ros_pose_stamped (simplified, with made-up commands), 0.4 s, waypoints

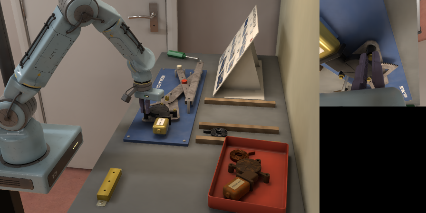R 428 246 54, 0 0 -100, -97 23 0, 9. Base. Camera 768 -1007 727, -19 87 -46, 98 20 -4
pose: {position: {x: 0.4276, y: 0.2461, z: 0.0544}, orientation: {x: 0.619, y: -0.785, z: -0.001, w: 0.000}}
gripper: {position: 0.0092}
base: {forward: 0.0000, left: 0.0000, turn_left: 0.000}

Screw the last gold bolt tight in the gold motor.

pose: {position: {x: 0.4270, y: 0.2511, z: 0.0543}, orientation: {x: 0.204, y: -0.979, z: -0.001, w: 0.000}}
gripper: {position: 0.0004}
